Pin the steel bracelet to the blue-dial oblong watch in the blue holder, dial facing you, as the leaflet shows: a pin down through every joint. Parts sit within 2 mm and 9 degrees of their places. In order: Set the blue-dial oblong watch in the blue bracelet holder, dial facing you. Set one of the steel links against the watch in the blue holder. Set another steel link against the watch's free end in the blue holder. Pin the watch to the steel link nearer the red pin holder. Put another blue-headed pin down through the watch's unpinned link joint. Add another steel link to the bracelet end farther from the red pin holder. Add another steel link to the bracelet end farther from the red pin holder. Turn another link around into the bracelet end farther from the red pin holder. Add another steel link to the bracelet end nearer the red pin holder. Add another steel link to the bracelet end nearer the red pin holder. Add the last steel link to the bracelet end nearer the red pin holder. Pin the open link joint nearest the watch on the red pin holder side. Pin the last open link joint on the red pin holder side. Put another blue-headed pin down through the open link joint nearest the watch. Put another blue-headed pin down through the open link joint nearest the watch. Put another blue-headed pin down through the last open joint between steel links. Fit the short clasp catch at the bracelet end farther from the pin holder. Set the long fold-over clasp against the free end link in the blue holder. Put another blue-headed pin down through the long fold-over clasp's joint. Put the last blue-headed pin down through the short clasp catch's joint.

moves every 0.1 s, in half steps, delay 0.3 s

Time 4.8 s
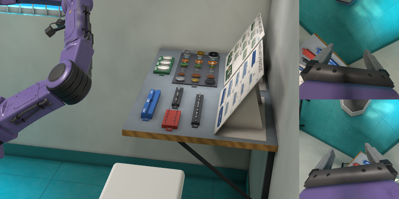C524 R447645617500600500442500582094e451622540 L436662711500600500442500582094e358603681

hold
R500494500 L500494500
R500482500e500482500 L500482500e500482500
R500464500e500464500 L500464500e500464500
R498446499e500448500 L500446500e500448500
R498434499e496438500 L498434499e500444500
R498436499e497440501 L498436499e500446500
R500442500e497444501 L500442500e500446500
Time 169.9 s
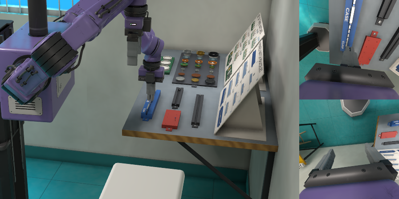C524 R491625596500600500509500600094e444602534 L506702699500600500599500483002e461606757

hold
hold
hold
L499504502
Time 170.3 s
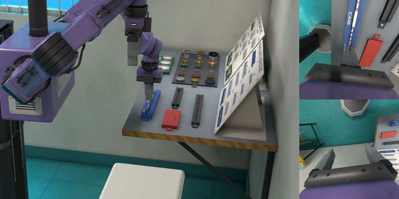C524 R491625596500600500509500600094e444602534 L505703701500600500599500484002e460606758

L499510502
L498514504
L499516502
hold
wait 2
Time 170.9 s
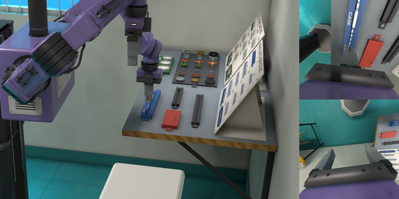C524 R491625596500600500509500600094e444602534 L505705701500600500599500484002e461606758

hold
L500506500
L500514500
hold
hold
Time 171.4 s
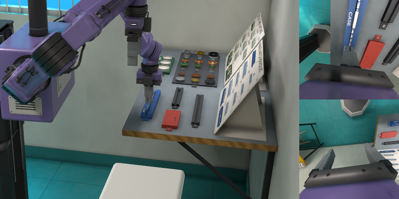C524 R491625596500600500509500600094e444602534 L505706701500600500599500484002e461607757

L500502500
hold
hold
L499504497
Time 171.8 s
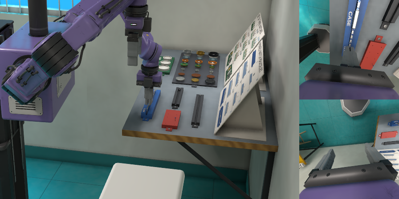C524 R491625596500600500509500600094e444602534 L505708701500600500599500484002e462607757

L499510497
L499510497
L501508498500500500512
hold
hold
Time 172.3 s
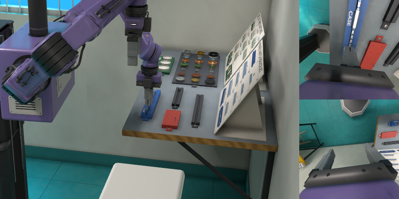C524 R491625596500600500509500600094e444602534 L505709701500600500599500484002e463607757

hold
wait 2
L498490499
L501480498500496500500
L504474495500474500500e493488497
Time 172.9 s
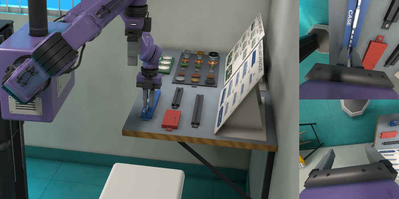C524 R491625596500600500509500600094e444602534 L505710701500600500599500484014e463608756

L512478492500448500500
L521486485500414500500
L531492478500390500500e522458444
L540494473500376500500e527458431
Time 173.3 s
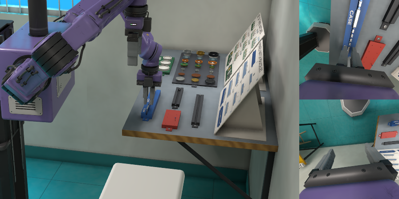C524 R491625596500600500509500600094e444602534 L505707700500600500600500491014e462606756

L540496471500372500500e529460426
L543498470500372500500e527462420
L540498471500372500500e524466417
L542500472500372500500e523472416
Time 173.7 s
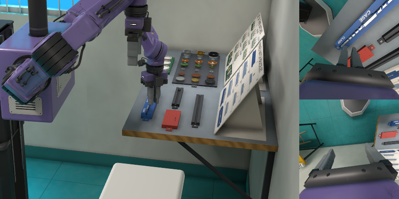C524 R491625596500600500509500600094e444602534 L511705697500600500586500552014e465600748

L541500470500370500500e519476415
L541500470501370498500e519482415
L541500470501370498500
L543500470501372498500
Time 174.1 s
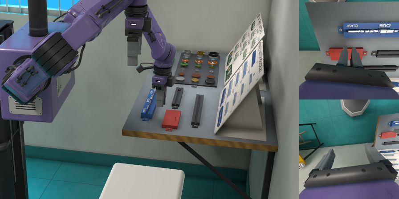C524 R491625596500600500509500600094e444602534 L518705692499600500526500597014e470594734

L542502472498372499500
L540502473498372499500
L534504475498374499500e509504428
L527510481501388498500e509508437
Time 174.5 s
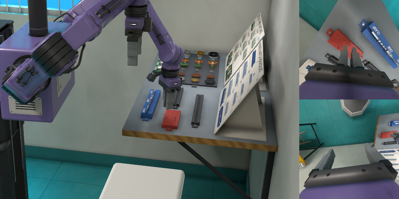C524 R491625596500600500509500600094e444601534 L525705687500600501451499587014e473592719

L519520486501410498500
L509528493500444500500
L503528497500472500500
L502520501
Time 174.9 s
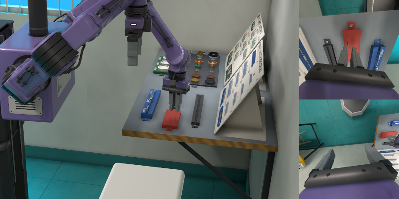C524 R491625596500600500509500600094e444601534 L531706683500600500406500534014e475592706

hold
L500502500
hold
hold
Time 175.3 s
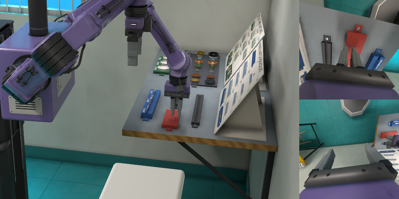C524 R491625596500600500509500600094e444601534 L532711682500600500401500516014e477595701

L500506500
L500514500
L499516502
L499512502
hold
L500502500
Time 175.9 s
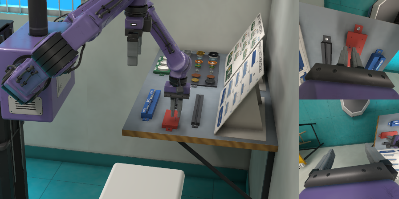C524 R491625596500600500509500600094e444601534 L532712682500600500401500516014e477595701

hold
L500500500500500500486
hold
hold
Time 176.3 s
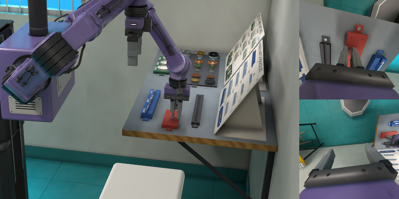C524 R491625596500600500509500600094e444601534 L532713682500600500401500517014e478596701

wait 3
L500480500
L499460502
L493440517
L486436538
